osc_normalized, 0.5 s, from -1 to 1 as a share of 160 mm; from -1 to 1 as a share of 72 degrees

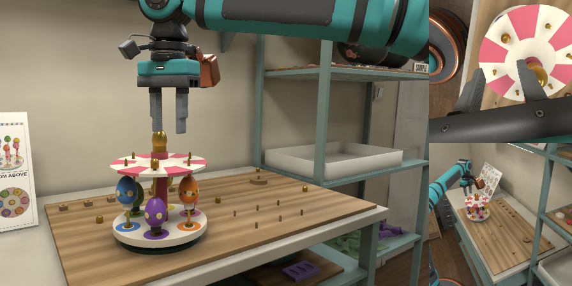R 340 536 256, 0 0 -100, 65 76 0, 44. Base. Camera -261 583 318, 96 -22 -16, -22 -98 1

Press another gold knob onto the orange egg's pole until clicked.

[0.554, -0.477, -0.309, -0.003, 0.003, 0.015, 0.20, 0.000, 0.000, 0.000]
